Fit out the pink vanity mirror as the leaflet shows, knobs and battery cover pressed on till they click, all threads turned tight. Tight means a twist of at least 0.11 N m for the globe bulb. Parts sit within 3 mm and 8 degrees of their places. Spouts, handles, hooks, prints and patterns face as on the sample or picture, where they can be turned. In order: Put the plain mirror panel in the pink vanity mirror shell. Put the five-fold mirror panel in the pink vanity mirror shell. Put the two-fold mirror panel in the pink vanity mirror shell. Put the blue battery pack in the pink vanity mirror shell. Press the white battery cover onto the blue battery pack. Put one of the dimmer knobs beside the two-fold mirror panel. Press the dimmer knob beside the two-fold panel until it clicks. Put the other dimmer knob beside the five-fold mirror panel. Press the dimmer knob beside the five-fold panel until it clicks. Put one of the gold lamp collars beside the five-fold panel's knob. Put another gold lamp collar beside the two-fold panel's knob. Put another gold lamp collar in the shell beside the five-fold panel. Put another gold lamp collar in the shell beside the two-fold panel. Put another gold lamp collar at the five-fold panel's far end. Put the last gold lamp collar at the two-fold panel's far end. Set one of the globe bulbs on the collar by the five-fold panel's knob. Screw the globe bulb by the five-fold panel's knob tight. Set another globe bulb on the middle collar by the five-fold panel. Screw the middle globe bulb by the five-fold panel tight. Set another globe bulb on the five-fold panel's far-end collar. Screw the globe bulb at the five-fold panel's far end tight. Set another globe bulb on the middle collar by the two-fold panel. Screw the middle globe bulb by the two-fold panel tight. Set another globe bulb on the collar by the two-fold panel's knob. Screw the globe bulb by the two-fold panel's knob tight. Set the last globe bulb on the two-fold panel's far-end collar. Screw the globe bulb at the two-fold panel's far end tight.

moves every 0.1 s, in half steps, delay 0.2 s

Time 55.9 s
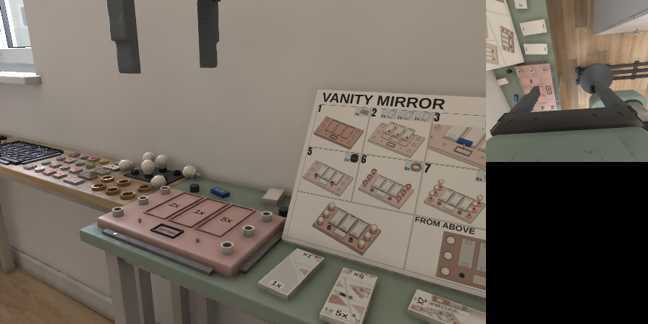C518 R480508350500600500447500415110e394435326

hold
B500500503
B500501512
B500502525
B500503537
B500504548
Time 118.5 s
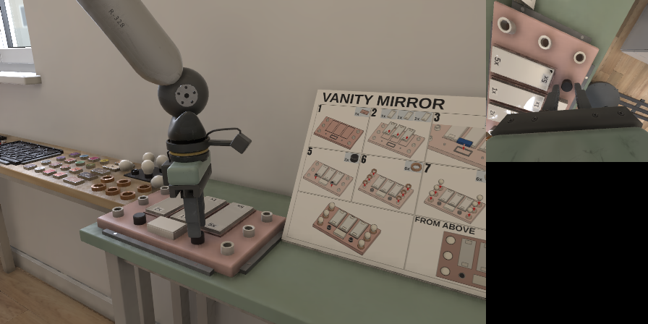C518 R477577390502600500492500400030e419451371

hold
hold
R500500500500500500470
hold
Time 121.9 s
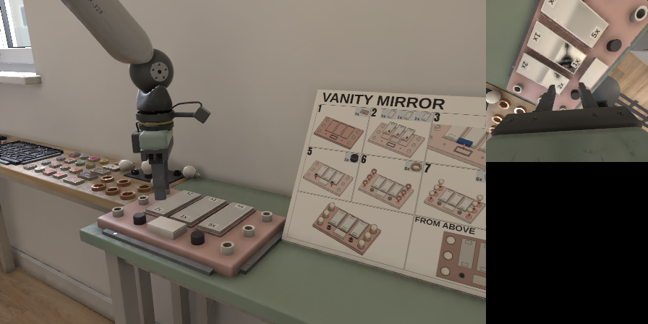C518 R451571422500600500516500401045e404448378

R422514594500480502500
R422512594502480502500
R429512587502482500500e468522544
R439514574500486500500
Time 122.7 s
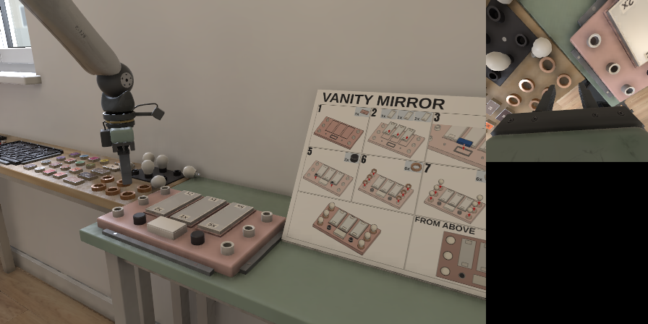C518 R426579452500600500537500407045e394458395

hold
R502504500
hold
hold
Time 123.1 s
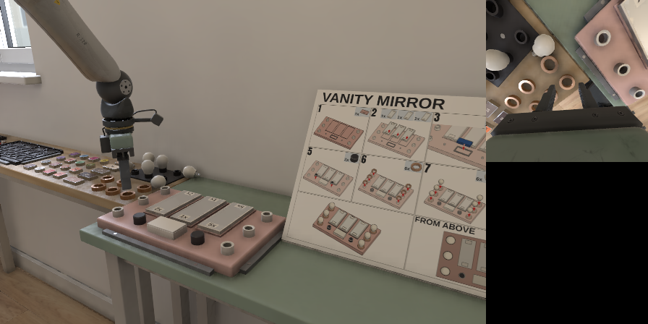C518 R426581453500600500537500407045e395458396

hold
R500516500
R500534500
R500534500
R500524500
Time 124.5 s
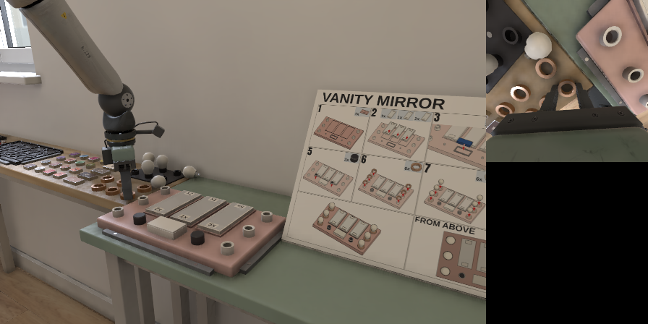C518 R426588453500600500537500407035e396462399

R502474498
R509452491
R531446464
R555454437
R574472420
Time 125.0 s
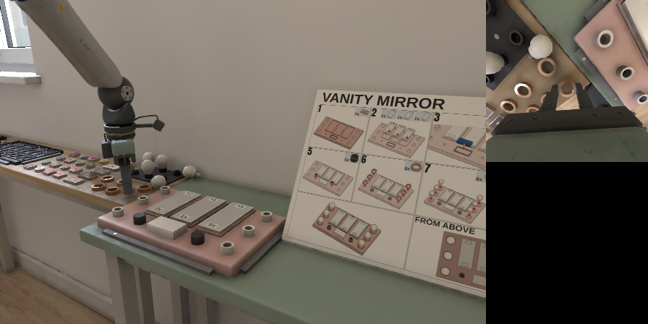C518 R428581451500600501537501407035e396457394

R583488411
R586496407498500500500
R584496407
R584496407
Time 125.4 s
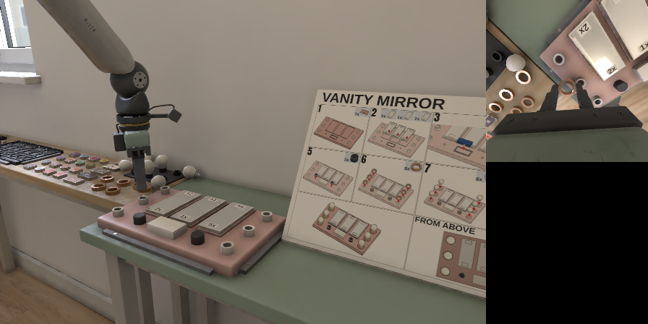C518 R444575433500600501537501407035e405451383

R586494407
R586494407
R584496407
R586496407
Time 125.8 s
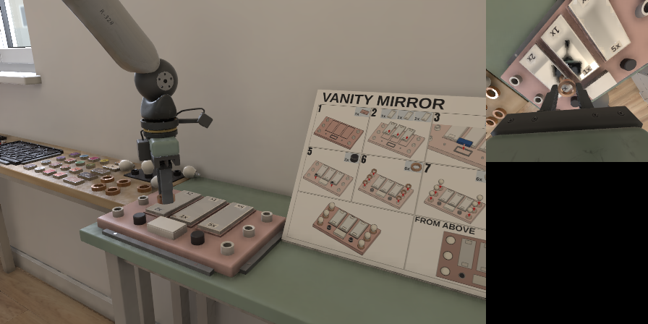C518 R463574412500600500537500407035e414450374

R586496409
R578496416
R567498425
R548508446
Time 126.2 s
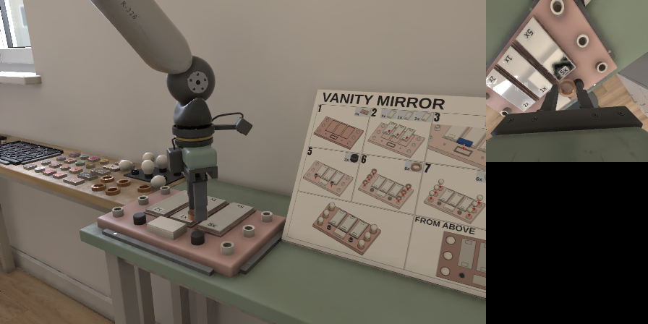C518 R481573392500600500537500407035e423451365

R531518468e523516497
R514518488e511512506
R505510497
R500506500
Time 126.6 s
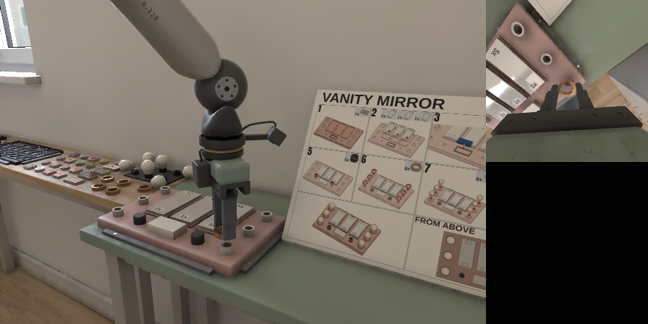C518 R491576382500600500537500407035e429454363

hold
hold
hold
R498512502
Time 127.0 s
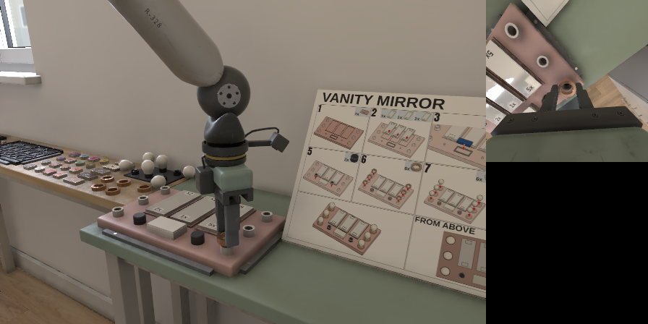C518 R491577381500600500537500407035e429455363

R498524502
R500526500
R500520498
R500512500
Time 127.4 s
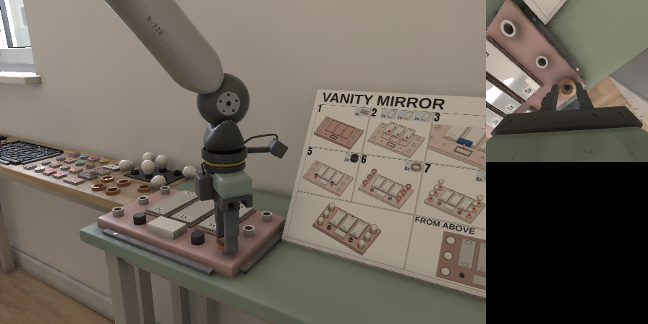C518 R491581382500600500537500407035e431456364

R500504500
hold
hold
R500500500500500500511
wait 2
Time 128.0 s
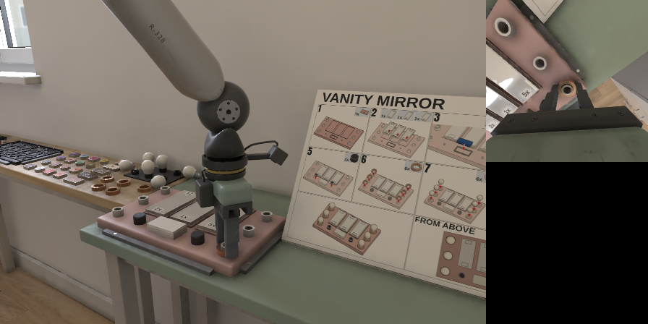C518 R491582382500600500537500407035e432457364

hold
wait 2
R500478500
R498454502500496500500
R490438513500484500500
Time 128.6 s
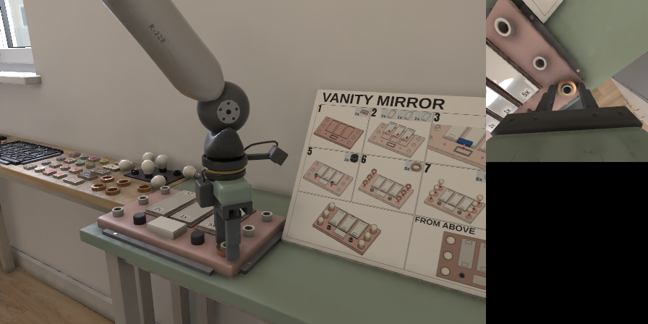C518 R491580382500600500537500407046e431456364

R480436529500468500500
R462458555500454500500
R444486579500450500500
R437500592500466500500
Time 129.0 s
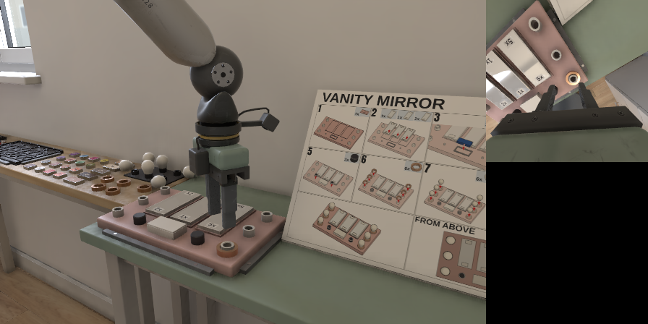C518 R486568388500600500557500418046e423450362

R434500596500484500500
R432500597500492500500
R432500595500494500500
R434500596500496500500
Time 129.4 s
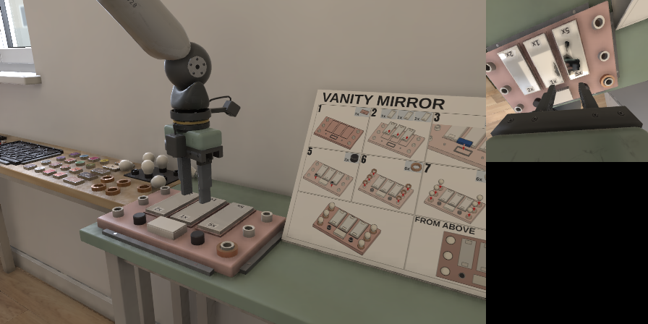C518 R471568409500600500570500429046e417449369

R434502596500496500500
R432502595500494502500
R434500596500494502500
R434500596502494500500e469516548
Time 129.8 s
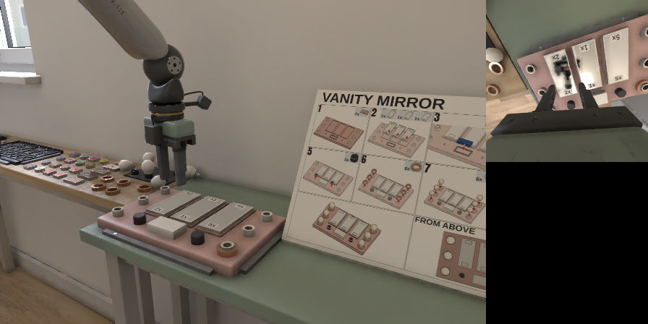C518 R455568433500600499574500432046e411451378

R432500593502494500500
R434500594500494500500
R437506592500494500500
R447526577
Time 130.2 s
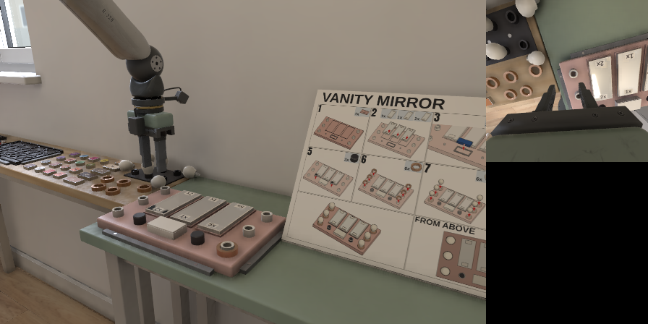C518 R442568451500600500576500435046e405456389

R460546555500498500500
R479550531
R492542513502498500500
R499528504
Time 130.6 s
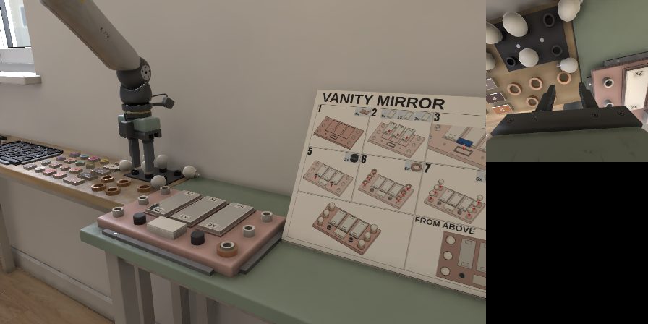C518 R433576464500600499578499437046e403464399

R500516500
R500506500
hold
R500500500
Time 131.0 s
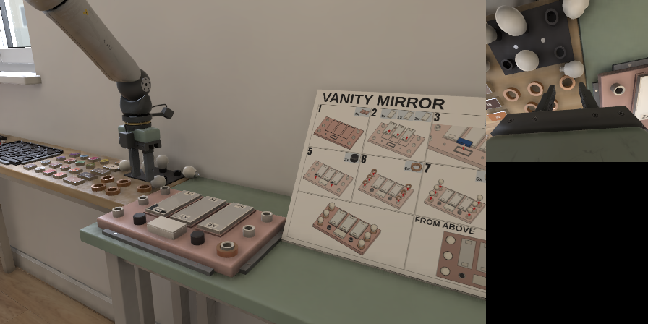C518 R433581465500600500578500437046e403466400

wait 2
R500518500
R502534500
R502536500
R500524498
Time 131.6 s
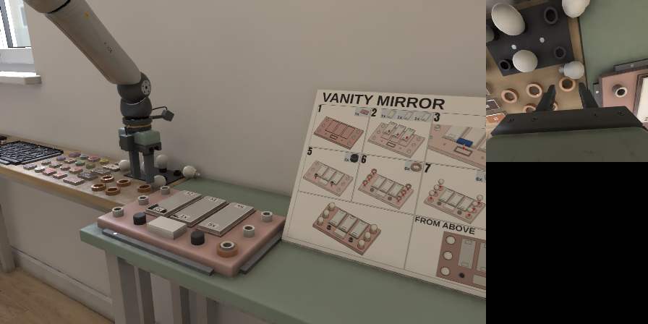C518 R433584465500600500578500437046e404468401

R500512500
hold
hold
hold
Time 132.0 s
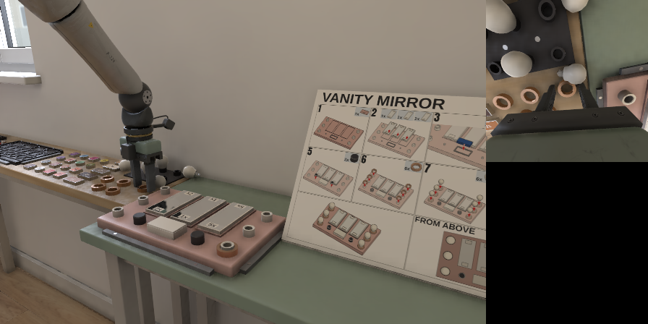C518 R433588465500600500578500437046e405469403

R500500500500500500460
R500500500500500500460
R500500500500500500465
hold
R498488498
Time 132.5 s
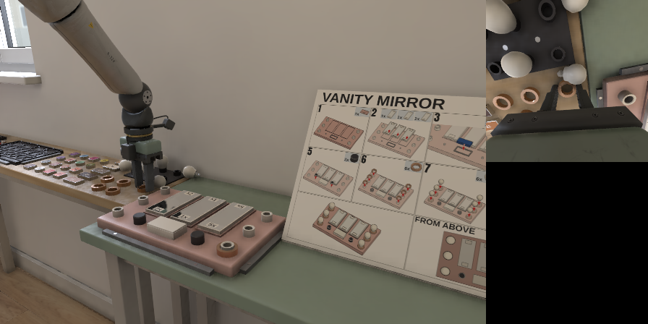C518 R433588465500600500578500437035e405469403

R499466496
R501450478
R501446448
R502456417
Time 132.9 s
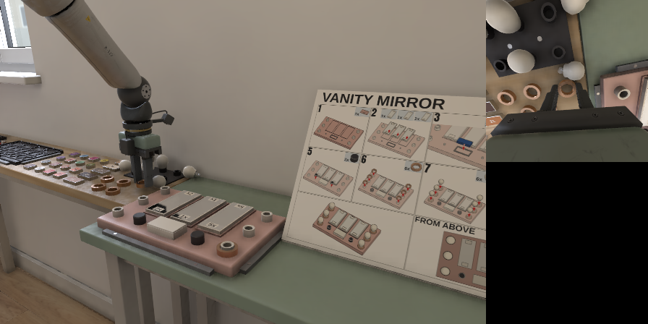C518 R433581463500600500578500437035e404465399

R500474397
R502488387
R500490385
R501492391
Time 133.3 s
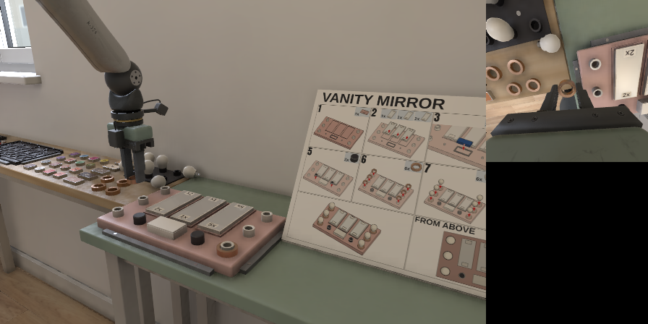C518 R433575441500600501578501437035e402452385

R502494401
R501500423
R499512451
R499518476
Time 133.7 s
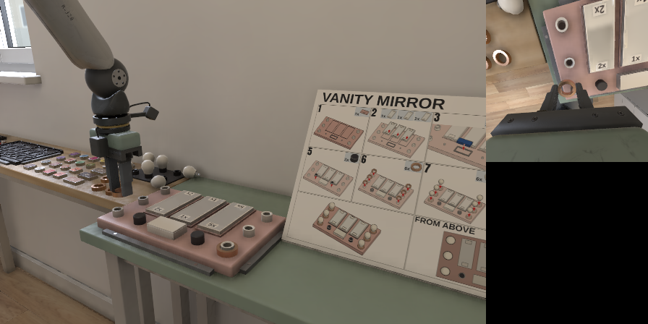C518 R433574420500600501578501437035e401444373

R501514490
R502508498
hold
R500502500
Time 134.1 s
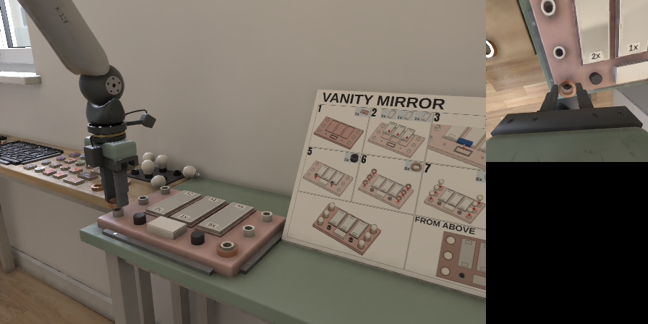C518 R433577417500600500578500437035e403445373

hold
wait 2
R500512500
R498524500
R500526500
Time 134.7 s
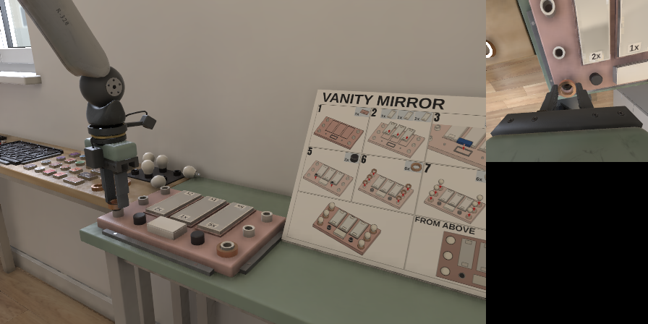C518 R433578417500600500578500437035e403445374

R500520500
R500512500
hold
hold
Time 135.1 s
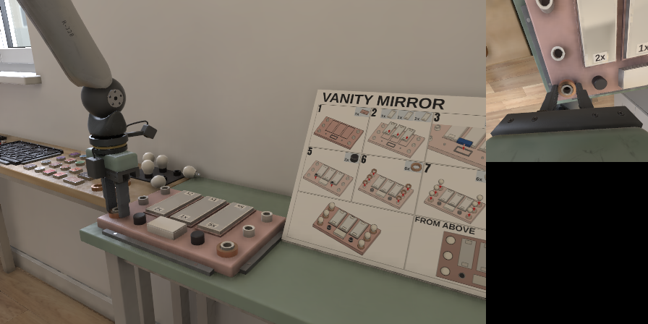C518 R433582417500600500578500437035e405447377

R500500500500500500511
hold
hold
hold
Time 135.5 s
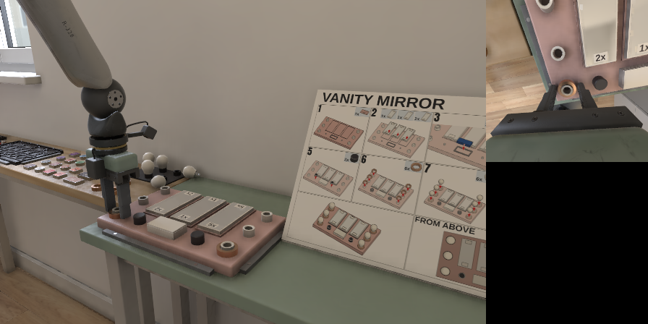C518 R433582417500600500578500437046e405448377

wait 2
R496474497
R487452492
R454456469
R420476448500502500500
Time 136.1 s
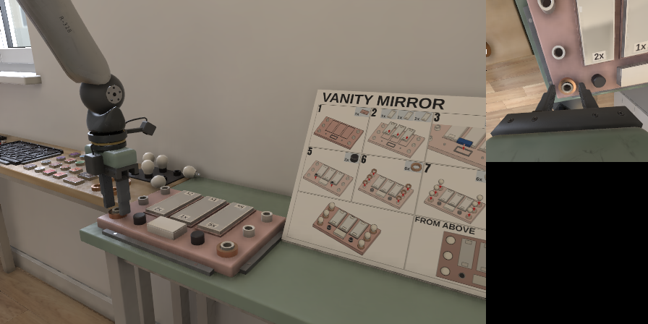C518 R432577416500600500578500437046e402444373

R399490445
R396502463
R430506524
R469506589
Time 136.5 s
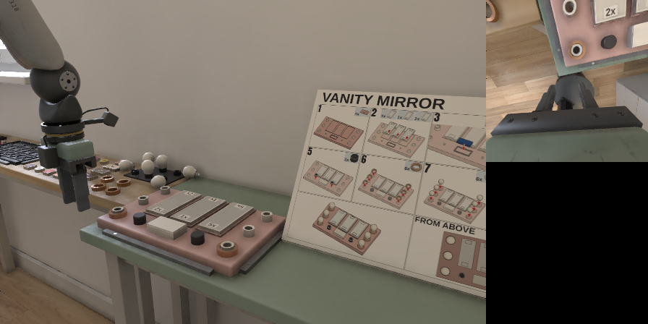C518 R412574406500600501577500437046e391438364

R499506623e502534575
R512504629
R518502628500502500500
R519502626
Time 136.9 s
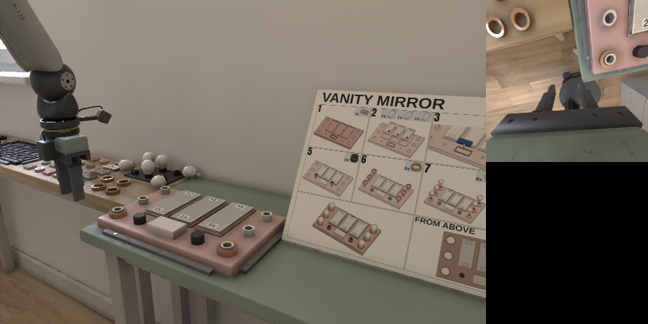C518 R409575429500600500577500437046e390444378

R518504618
R516506603
R510516572
R507526539
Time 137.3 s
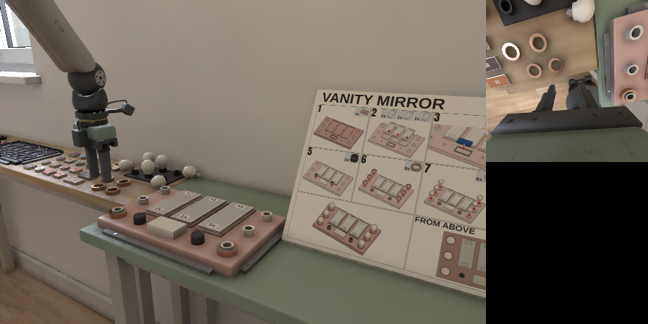C518 R413576455500600499577500436046e393455393

R504524515
R501514504
R500506500
hold
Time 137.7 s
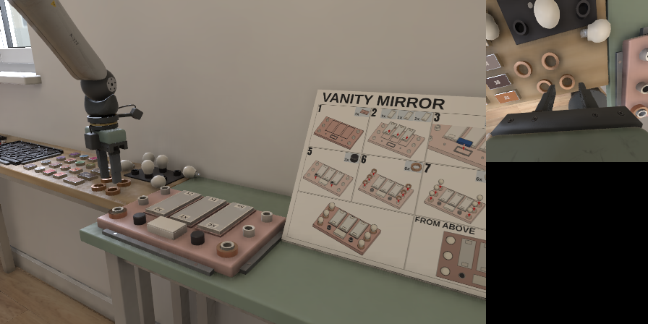C518 R414580460500600500577500436046e394460397

hold
hold
R500518500
R500534500
R500536498
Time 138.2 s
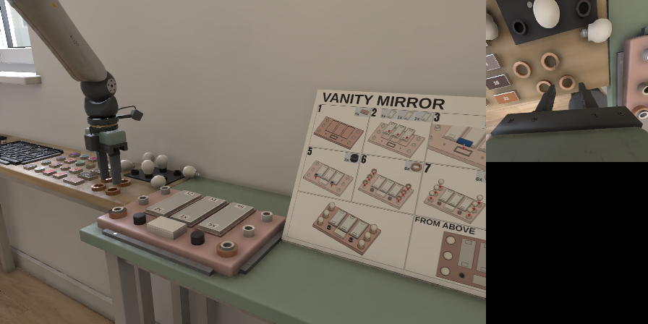C518 R414581460500600500577500436046e394460398

R500524498
R500512500
hold
hold
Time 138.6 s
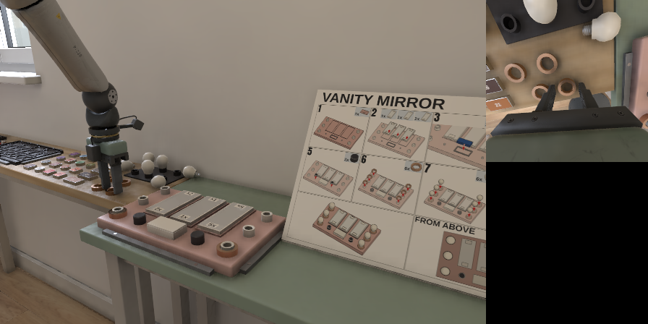C518 R414588460500600500577500436046e395463401

R500500500500500500460
R500500500500500500460
R500500500500500500465
hold
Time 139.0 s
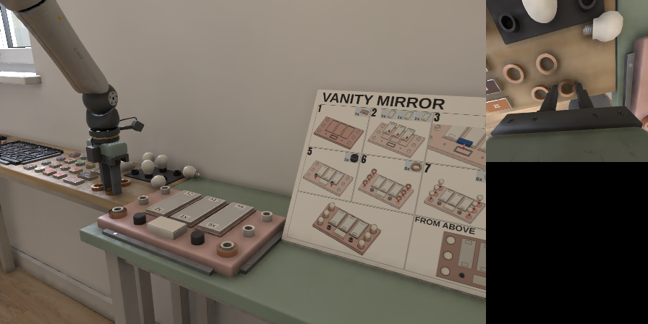C518 R414588460500600500577500436035e395463401

R502496500
R504476499
R509454493
R534446473
R563452452
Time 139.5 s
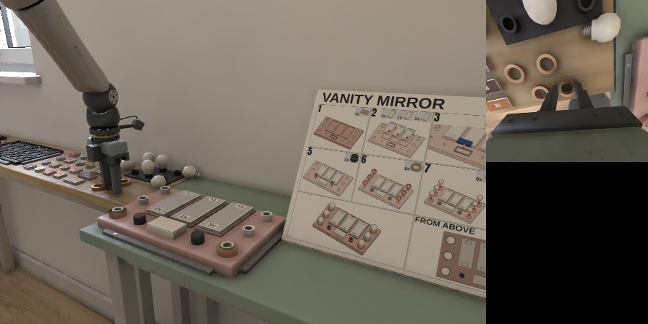C518 R415584460500600500577500436035e395460398

R586472437
R595488431
R599496427
R599496427
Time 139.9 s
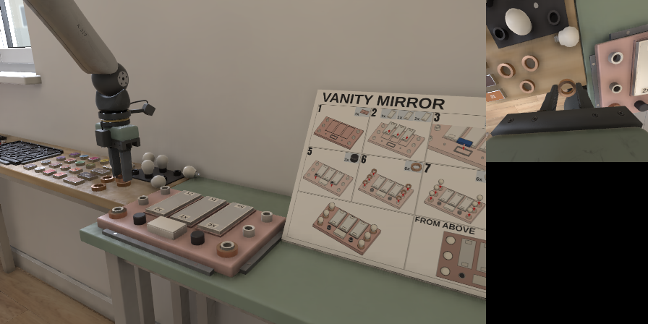C518 R429576449500600500577500436035e403454388

R597498427
R597496427
R597496427
R599496427
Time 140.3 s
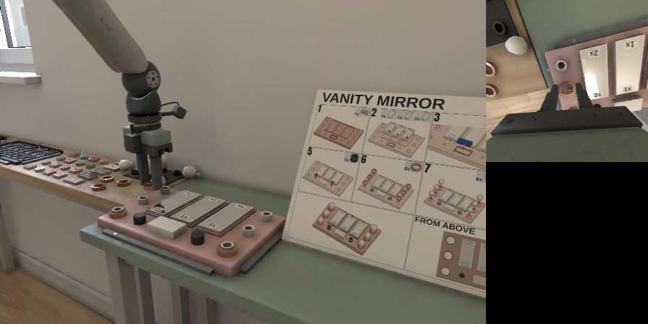C518 R451575432500600500577500436035e413453380

R599496427
R599496427
R597496427
R597496427
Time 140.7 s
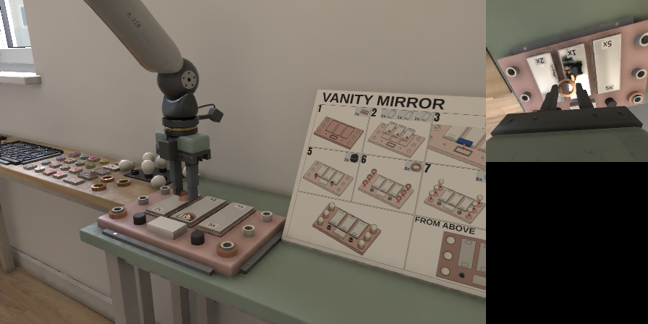C518 R473574416500600500577500436035e423455372

R590496434e540518477
R579500442
R554508459
R532518474
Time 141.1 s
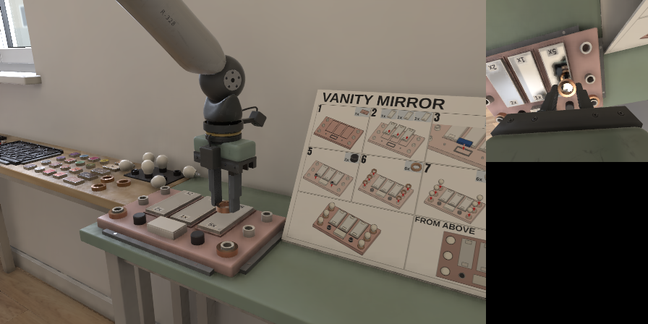C518 R493573401500600500577500436035e433459366

R516516490
R505512497
hold
R500502502
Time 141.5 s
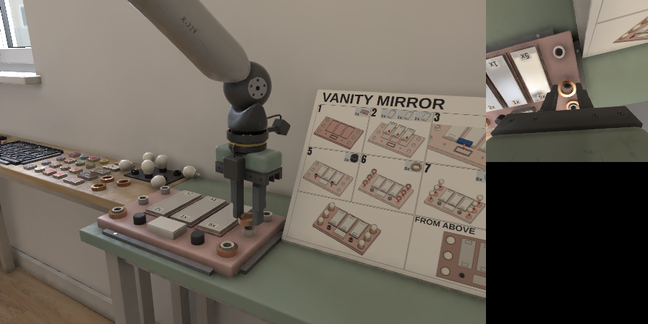C518 R500576396500600500577500436035e436461365

hold
hold
hold
R498512500
R498524498
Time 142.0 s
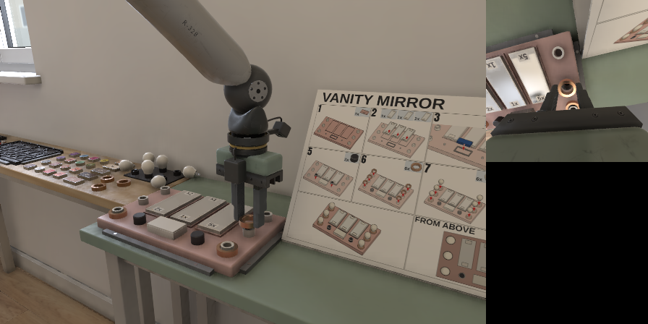C518 R500577396500600500577500436035e436461365

R498526498
R500522500
hold
R500504500
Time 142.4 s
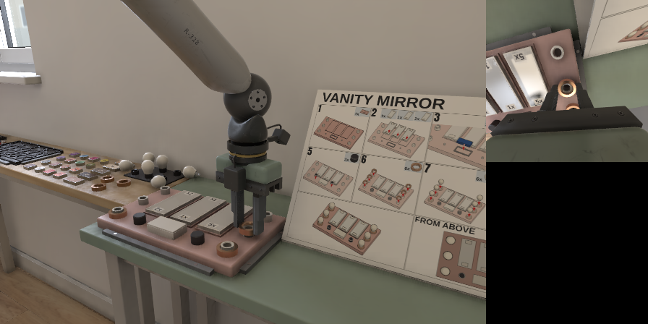C518 R499581396500600500577500436035e438464366

hold
hold
R500500500500500500511
hold
hold
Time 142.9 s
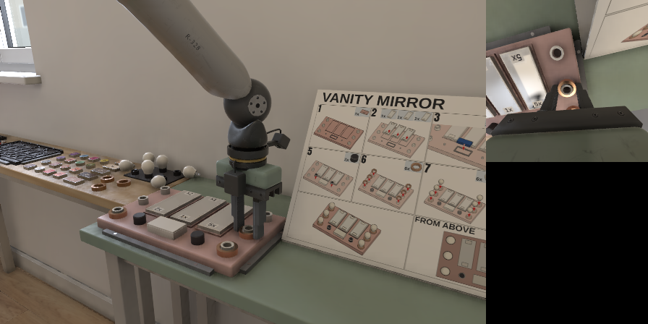C518 R499582396500600500577500436035e438464366

hold
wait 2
R500474500
R495448503
R481436518500494500500
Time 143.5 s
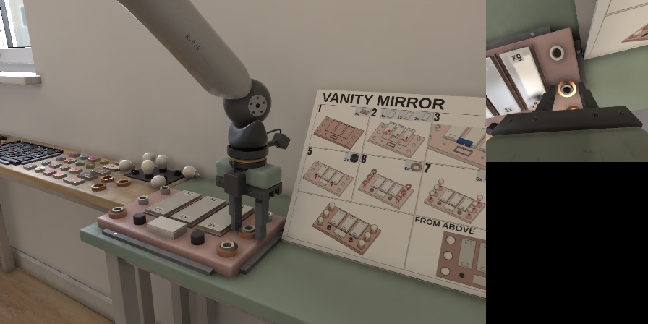C518 R499582396500600500577500436046e437463365

R462440537500488500500
R437462560500486500500
R416488579500488500500
R407500586498492502500
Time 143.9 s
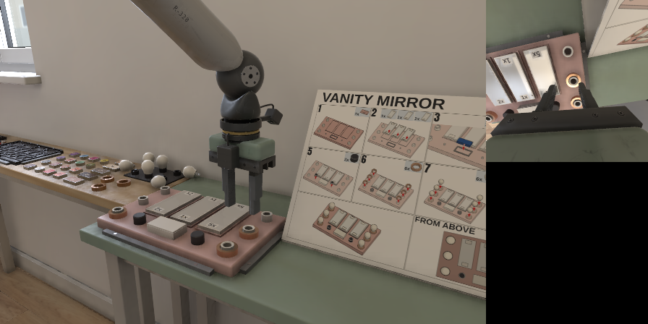C518 R494569402500600501580500440046e429456366

R407500588
R407500588500498500500
R407502586
R407500586500498500500
